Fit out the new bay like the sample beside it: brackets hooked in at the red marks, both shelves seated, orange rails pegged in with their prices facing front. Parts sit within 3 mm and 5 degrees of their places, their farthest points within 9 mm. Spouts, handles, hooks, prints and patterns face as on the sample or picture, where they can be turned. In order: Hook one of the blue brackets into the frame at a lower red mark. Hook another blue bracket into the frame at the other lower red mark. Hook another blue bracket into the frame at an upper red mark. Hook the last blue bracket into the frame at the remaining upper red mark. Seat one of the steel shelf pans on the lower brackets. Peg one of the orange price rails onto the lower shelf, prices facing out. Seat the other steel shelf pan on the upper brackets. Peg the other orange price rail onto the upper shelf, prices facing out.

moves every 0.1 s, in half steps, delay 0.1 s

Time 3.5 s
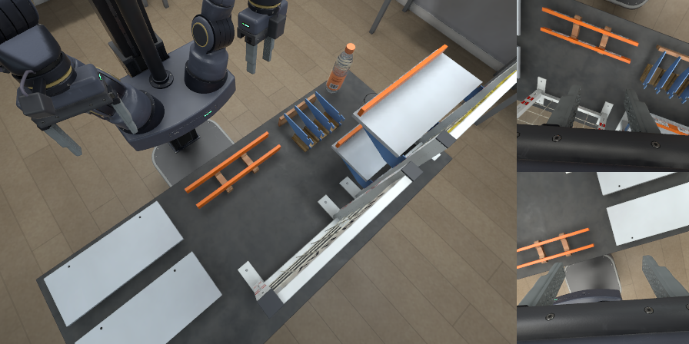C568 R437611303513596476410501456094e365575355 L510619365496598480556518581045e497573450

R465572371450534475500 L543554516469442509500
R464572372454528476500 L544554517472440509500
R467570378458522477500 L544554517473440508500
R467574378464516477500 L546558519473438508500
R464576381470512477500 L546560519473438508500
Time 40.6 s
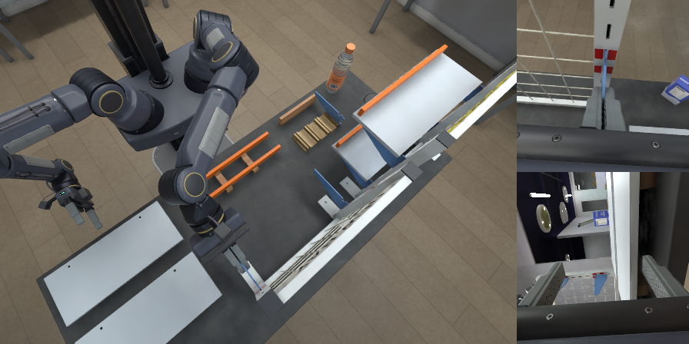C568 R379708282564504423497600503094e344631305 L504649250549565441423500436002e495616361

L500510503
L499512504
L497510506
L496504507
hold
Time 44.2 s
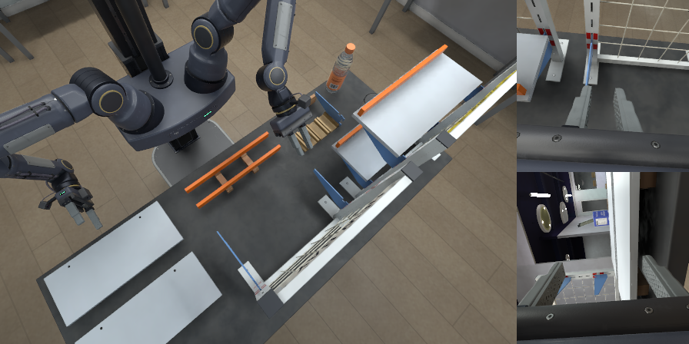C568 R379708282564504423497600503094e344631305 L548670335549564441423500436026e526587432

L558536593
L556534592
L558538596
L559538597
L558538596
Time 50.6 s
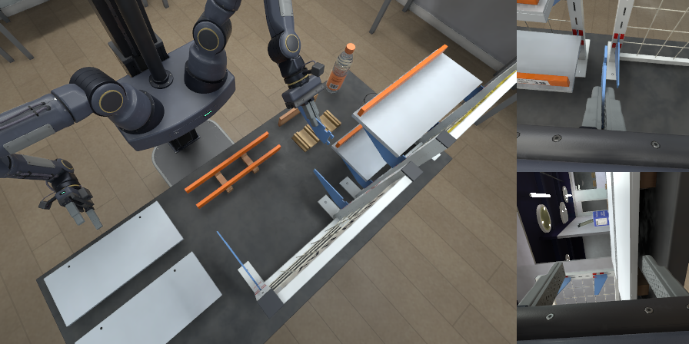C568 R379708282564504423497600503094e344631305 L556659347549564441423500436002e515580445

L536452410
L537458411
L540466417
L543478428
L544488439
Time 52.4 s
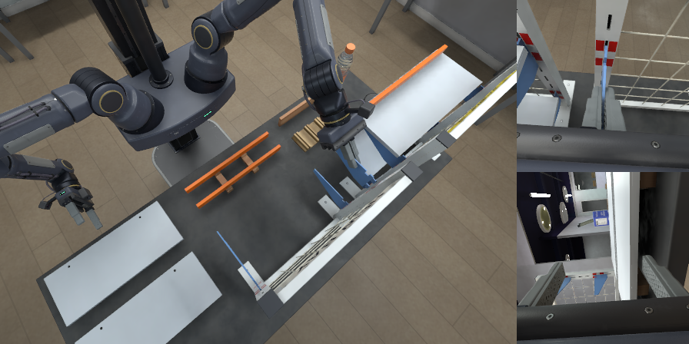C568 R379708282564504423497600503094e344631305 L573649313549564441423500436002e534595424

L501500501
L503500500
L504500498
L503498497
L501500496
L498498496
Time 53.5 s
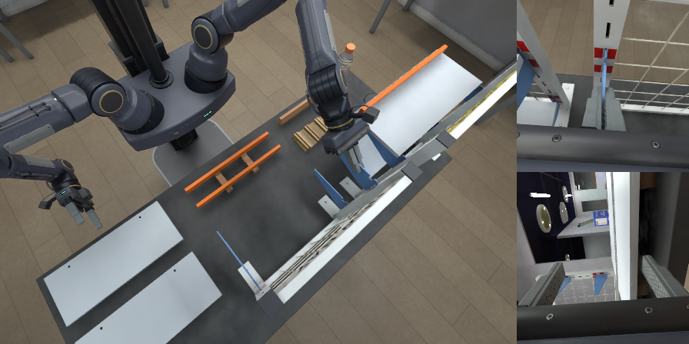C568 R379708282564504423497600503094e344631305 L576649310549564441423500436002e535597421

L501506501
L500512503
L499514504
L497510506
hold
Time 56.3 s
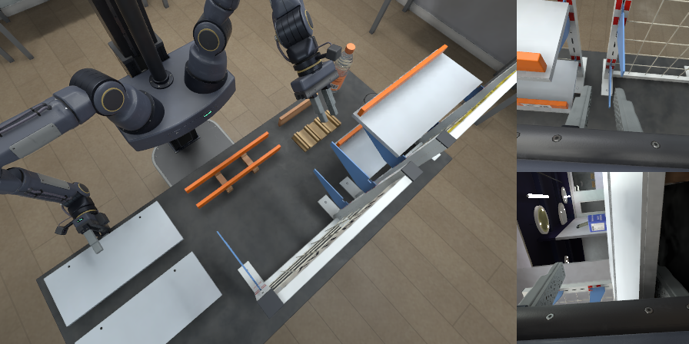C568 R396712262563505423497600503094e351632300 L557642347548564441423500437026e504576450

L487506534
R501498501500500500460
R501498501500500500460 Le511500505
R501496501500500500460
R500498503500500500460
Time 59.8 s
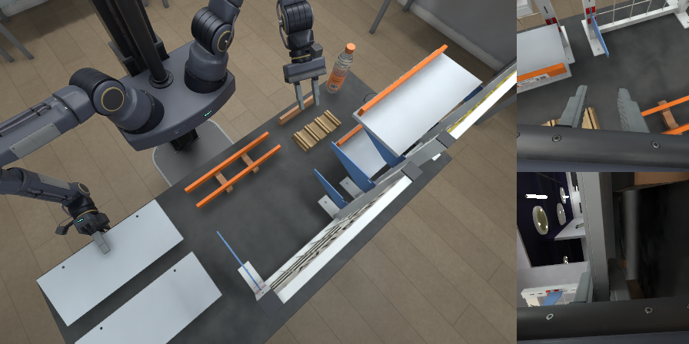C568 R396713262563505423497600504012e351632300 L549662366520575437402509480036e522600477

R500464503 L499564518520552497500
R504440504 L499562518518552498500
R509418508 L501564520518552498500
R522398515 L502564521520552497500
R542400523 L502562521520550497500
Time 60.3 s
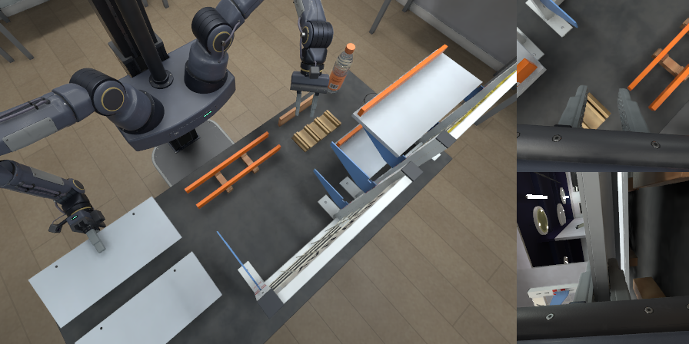C568 R397700263563506423497600505012e354616305 L549679370494585447404510527036e538621477

R570424531494500497500 L502560521518550498500
R593452536 L503560523518550498500
R607472538496498496500 L503562523520550497500
R611478539 L502556521517546497500
R610482541497498494500 L502542516513536498500
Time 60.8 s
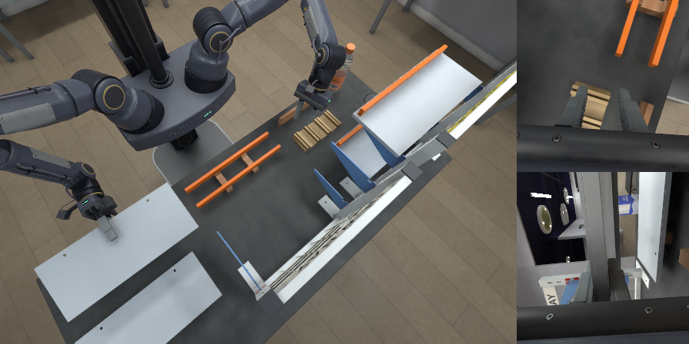C568 R415686270562504422497600503012e360608306 L550694375478592467423504564036e546631470

R612484542 L503526511510522498500
R610486544496496496500 L500510506504510498500
R609488545e581546452
R609488545 L499498501500500500500
R612490548
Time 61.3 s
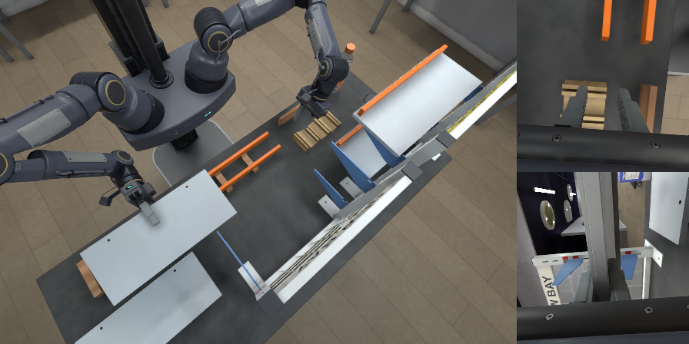C568 R446682282563501422499600501012e381620292 L550700377473594478437500577036e548635466

R609492548 L499498501
R609494551498498496500
R609496551
R608498552
R603496551
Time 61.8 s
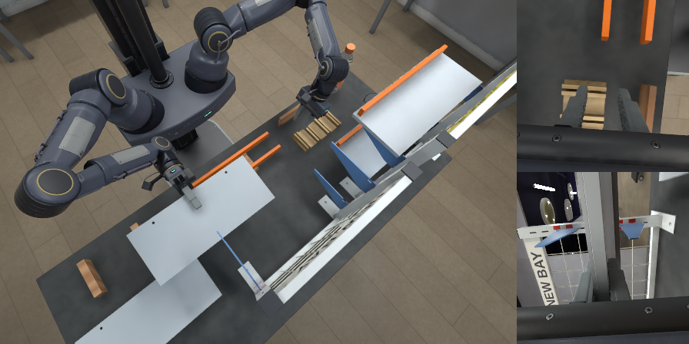C568 R475682294563501422499600501012e409634288 L550700377473594478437500577036e548635466

R605496549
R605496547
R603498540
R600498523
R592500502
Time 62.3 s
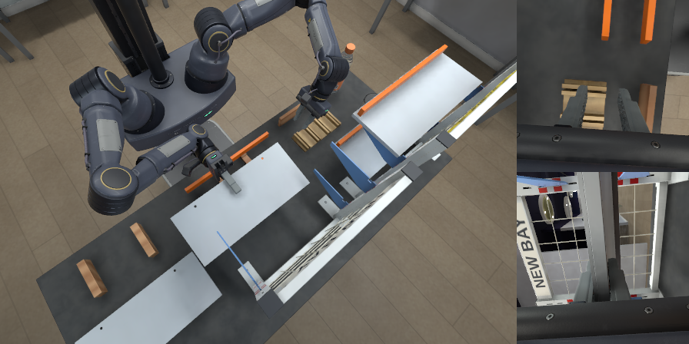C568 R503682305563501422499600501012e433642294 L550700377473594478437500577036e548635466

R580500482
R570500470
R561500462
R550500462
R532500469
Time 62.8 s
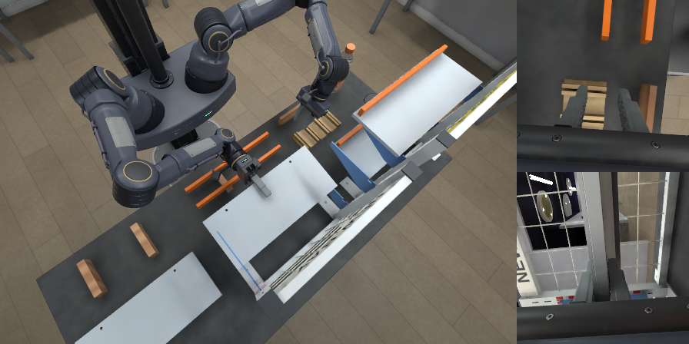C568 R521684301563501423500600501012e438643297 L550700377473594478437500577036e548635466

R518498478
R505496489
hold
hold
hold
hold
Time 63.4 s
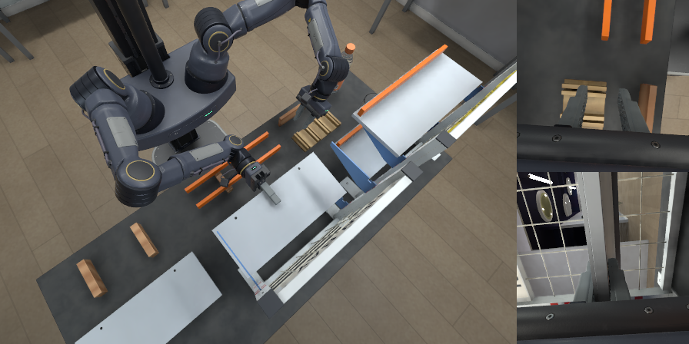C568 R527684296563501423500600501012e439643298 L550700377473594478437500577036e548635466

R496494499 L496498499
R494494497
R496496499497500497500 L496500499
hold
L497498500
R497494500499500499504
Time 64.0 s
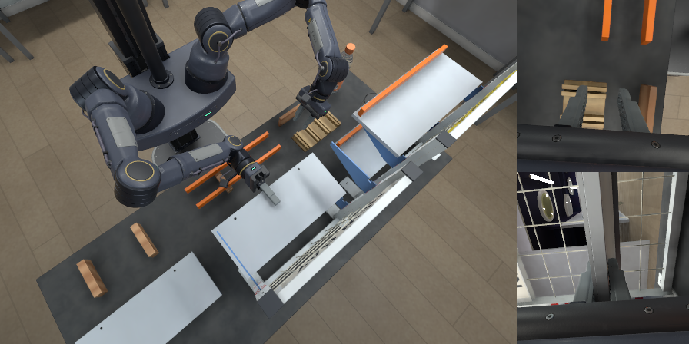C568 R526684296563500423500600500012e439643297 L550701377473594478437500577036e549635466

R501496496
R508496488
R511504486
R508510488
R503516494
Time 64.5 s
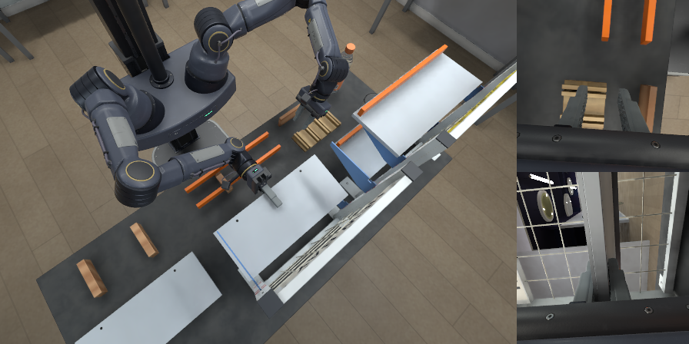C568 R528685294563500423500600500013e439643297 L550700377473594478437500577036e549635466

R499518499
R496522502
R496522502497500500500
R496522502
R496524502
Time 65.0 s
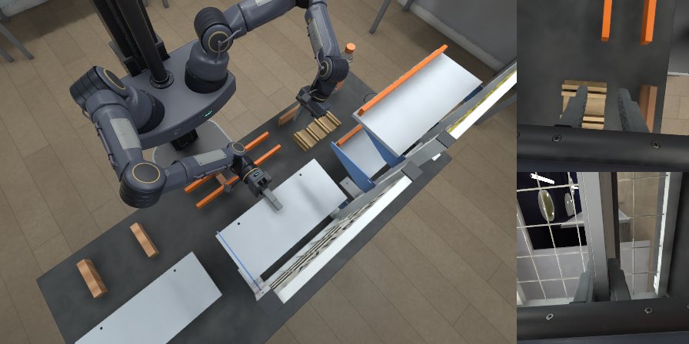C568 R529690293563499423501600499013e440647298 L550700377473594478437500577036e549635466

R496522502
R496520502
R497512500501500501500
hold
hold
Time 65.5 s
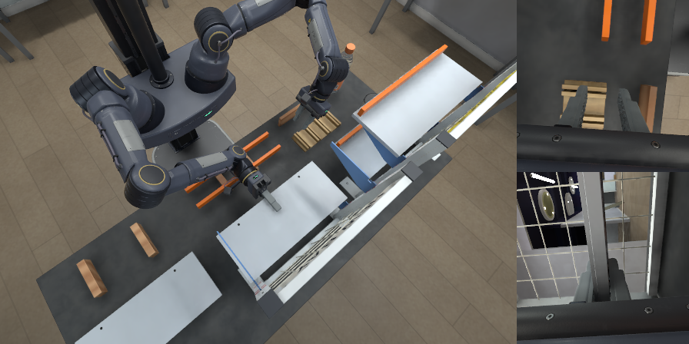C568 R528696294564499423501600499012e441651298 L550701377473594478437500577036e549635466

hold
R497500500501500501517
hold
hold
hold
hold
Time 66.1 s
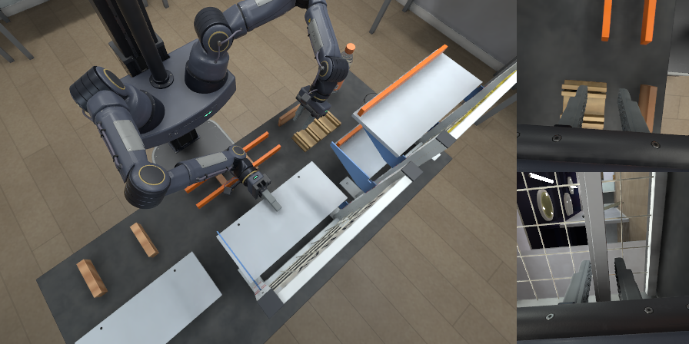C568 R528696293564499423500600499029e441651298 L550701377473594478437500577036e549635465

hold
R496496504
R488496513
R485496516 Le498486496
R488498510 Le494464492
L497498500e491446483
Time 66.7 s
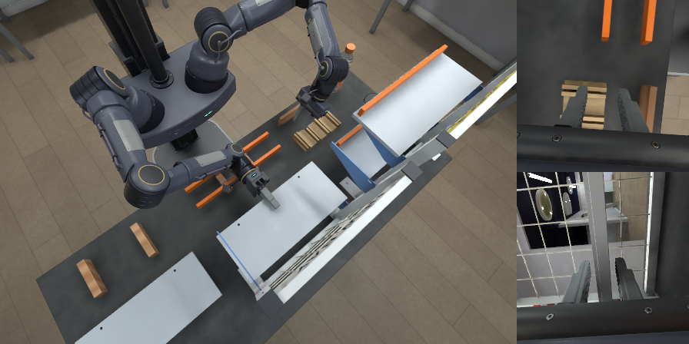C568 R527696296564500423500600500029e441651298 L550701377473594478437500577036e548634465

Le488442481
R496498502 Le487444482
R479496525 L493492507501500499500
R458494551 L483482515503500497500e484464502
R443496570 L471468528505500491500e471452514
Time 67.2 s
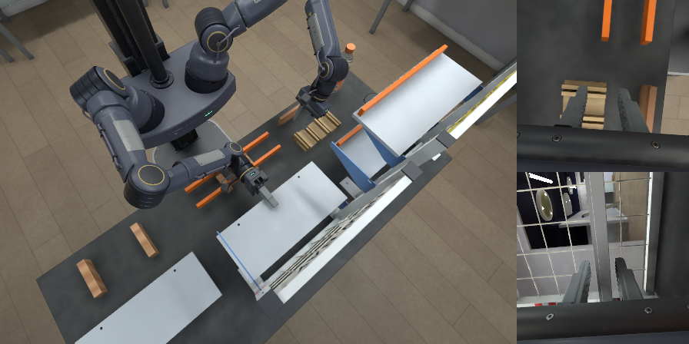C568 R524695299564500423500600500029e441651298 L549700378474594479437500577036e544619462

R434496570 L459452541508500488500e454432523
R422496539 L446438557511500486500e433414527
R410494503500502500500 L438426565512500484500e410400528
R410494470 L438428563515500484500
R418494456 L442432558514500485500
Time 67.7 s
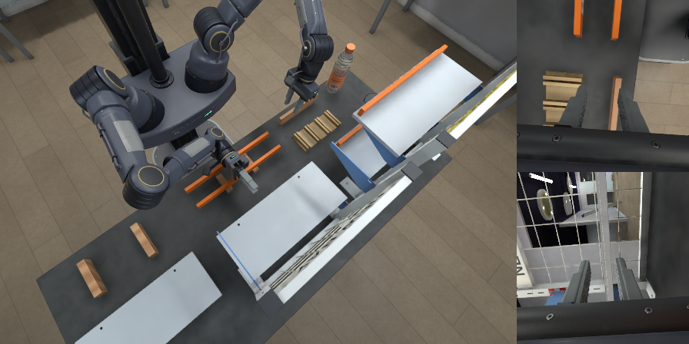C568 R505695308564500423499600500029e436650295 L538686390485598487436501577036e525596469

R428496451501500501500 L445440552512500487500
R432496452 L443444545512500487500e422466528
R431496451 L439444538512500487500e453498541
R426496450 L438452513512500487500
R416494443501500501500 L431468468511500488500
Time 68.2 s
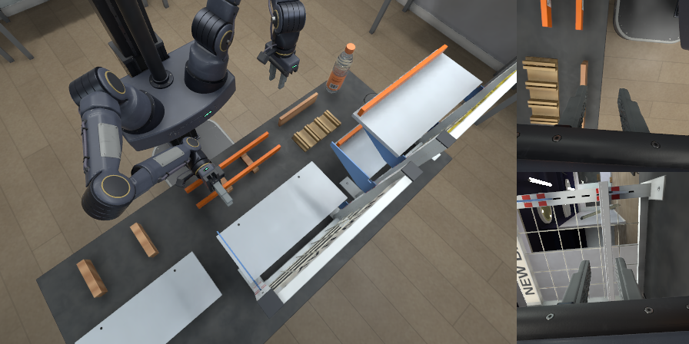C568 R487694296564501423499600501029e417643288 L523671402498600498436500577036e508588475

R413496440 L434490430508500491500
R418496441 L450508417
R429496452 L471518417500500497500e392424349
R437494459501502501500 L482522423e414452364
R445496465 L487524432496500502500e469482402
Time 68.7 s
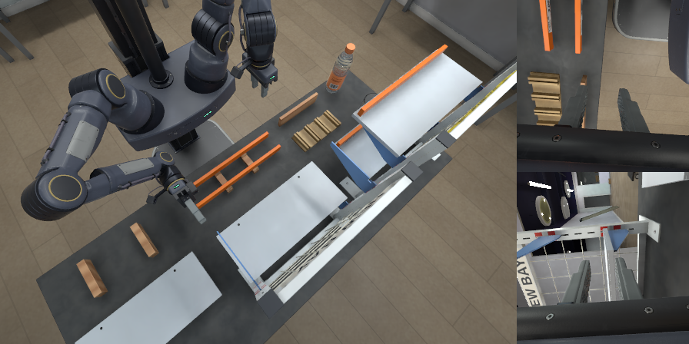C568 R469693283564502423498600502029e400633287 L511671386504600504436500577036e493572450

R457496470 L490522444495500506500e515500437
R460496473 L490520447495500506500e530506451
R452496469 L487522441495500506500e535510451
R441496461500500500500 L484530430490500510500e548516443
R434498454500500500540 L482538420488500513500e558522436
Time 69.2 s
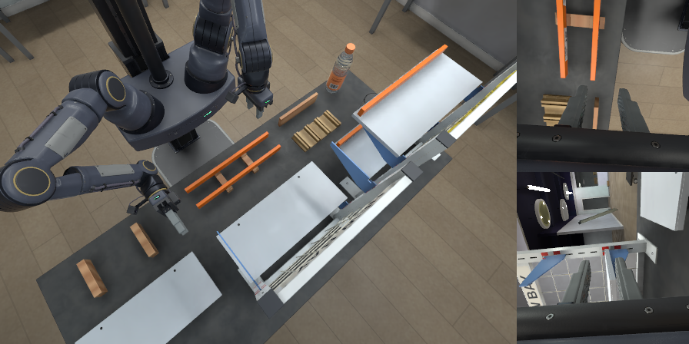C568 R454692273563503423498600503029e384624290 L507678368500600501436499577036e495572427

R428502448501500501540 L480548410484500517500e570532434
R418508439501500501540 L477558399478500523500e587548431
R413514432500500500540 L476566395475500526500e596564431
R413520429500500500540 L473574397475500526500e601580431
R415524430500500500540 L472574416479500522500e587582437
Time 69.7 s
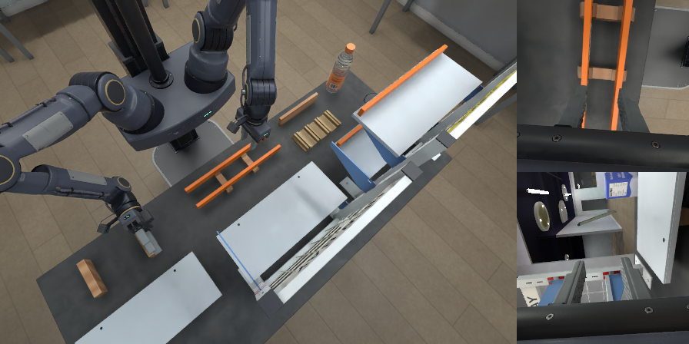C568 R434695258563504423497600503057e371618296 L502693344482597486436499577036e516585409

R415526430500500500530 L470572439486500515500e568576443
R423534438 L475556463e538556456
R435542447 L481542479496500502500e520538467
R457542464 L491522492e508518483
R478534482
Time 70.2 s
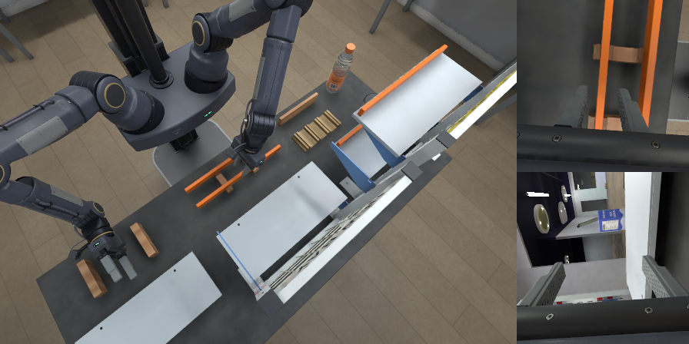C568 R417703242564504423497600504094e365623296 L496707332474594479436500577036e526597399

R493520496
R499508501
L500498503
hold
hold
hold
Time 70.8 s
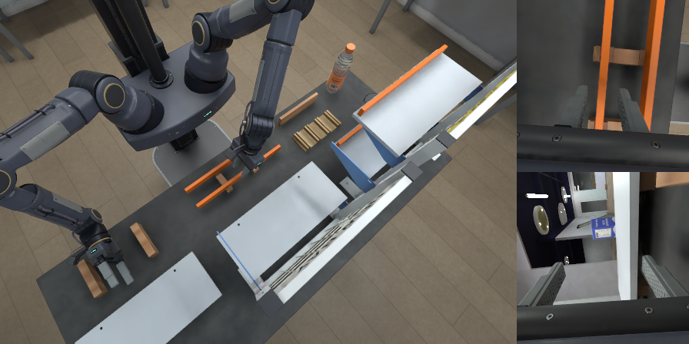C568 R414708240564504423497600503094e364628294 L495708332474594478436500577036e526598398

hold
R503498506 L503498503
hold
hold
L500500503
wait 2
L502506504
L502514504e510514495
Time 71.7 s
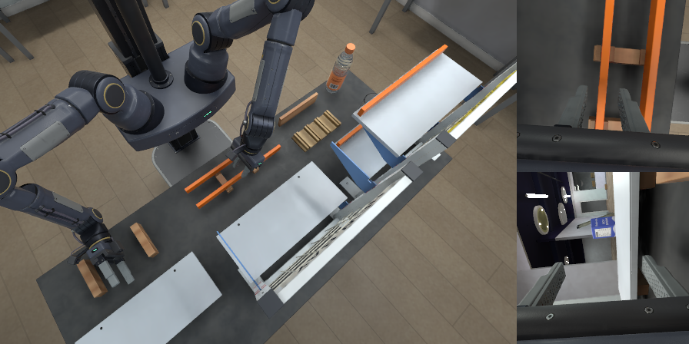C568 R414708240564504423497600503094e364628294 L496708332474594478436500577036e527598398

L502528504e518526490
R501496501 L500538506e524534487
L500544503e522538482
L500544503e515536481
R500498503 L500534503
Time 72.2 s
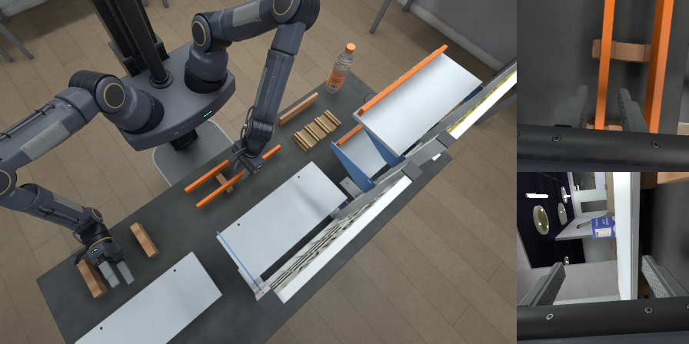C568 R414708240564504423497600503094e364628294 L496716332474594478436500577036e531604396

L500522503
L500512503
hold
hold
L500498503500500500464
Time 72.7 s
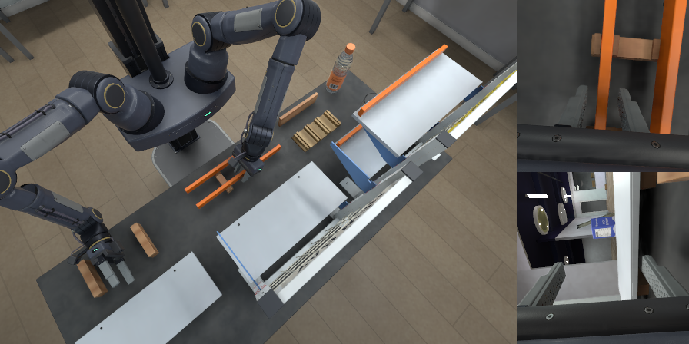C568 R414708240564504423497600503094e364628294 L496722332474594478436500577036e532608393

hold
hold
hold
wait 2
L500498503
L500488503
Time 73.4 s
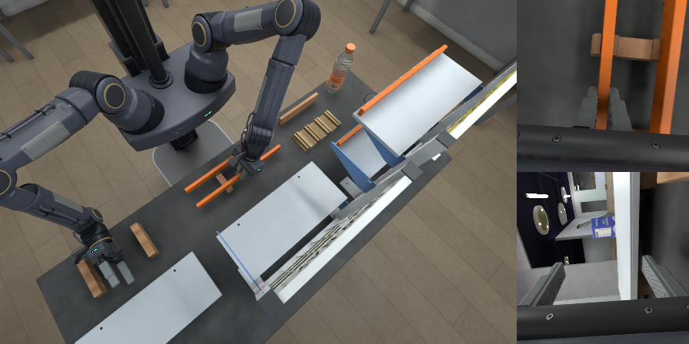C568 R414708240564504423497600503094e364628294 L496722332474594478436500577012e532608393

L500476503
L500452500
L501432499
L512416487e508480541
L526412472
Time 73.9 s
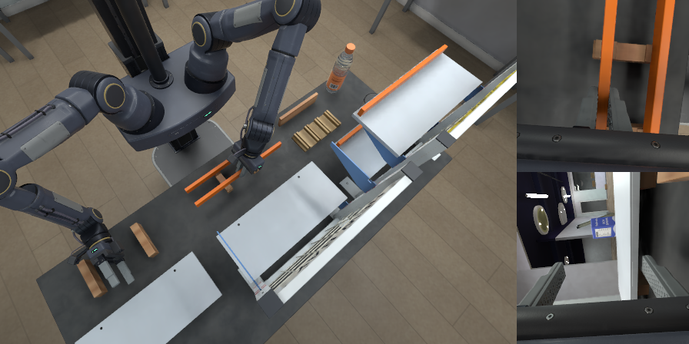C568 R414708240564504423497600503094e364628294 L496711332474594478436500577012e531602400

L540416455
L547420445e514512508
L551424441499500499500e513518498
L552428439e505516486
L549444439e498516473
